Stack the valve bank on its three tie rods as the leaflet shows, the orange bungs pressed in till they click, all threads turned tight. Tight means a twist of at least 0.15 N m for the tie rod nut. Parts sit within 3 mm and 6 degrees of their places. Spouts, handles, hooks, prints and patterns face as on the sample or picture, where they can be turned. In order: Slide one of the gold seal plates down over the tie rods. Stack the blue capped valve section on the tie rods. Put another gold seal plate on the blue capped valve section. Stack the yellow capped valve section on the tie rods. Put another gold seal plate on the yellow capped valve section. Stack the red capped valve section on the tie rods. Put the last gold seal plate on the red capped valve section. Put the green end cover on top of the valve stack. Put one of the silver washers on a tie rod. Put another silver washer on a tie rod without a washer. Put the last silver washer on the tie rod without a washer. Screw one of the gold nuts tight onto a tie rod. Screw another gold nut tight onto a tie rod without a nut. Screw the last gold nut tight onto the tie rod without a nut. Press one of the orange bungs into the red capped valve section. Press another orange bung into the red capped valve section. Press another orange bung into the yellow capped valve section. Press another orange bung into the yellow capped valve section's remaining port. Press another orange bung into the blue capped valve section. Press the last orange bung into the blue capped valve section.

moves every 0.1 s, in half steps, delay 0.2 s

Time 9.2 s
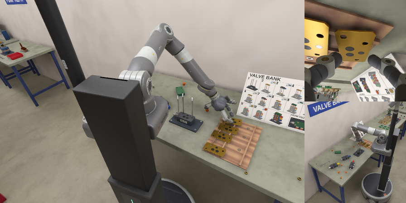C536 R603705468556580478537500593044t500465676i530625657m500532678r470625657e505571494

R500506498
R500506500
hold
R500504500
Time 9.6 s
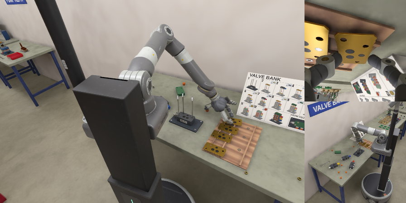C536 R603706468556580478537500593044t500465676i530625657m500532678r470625657e505572494

R500504500
R500504500
R500504500
R500504500
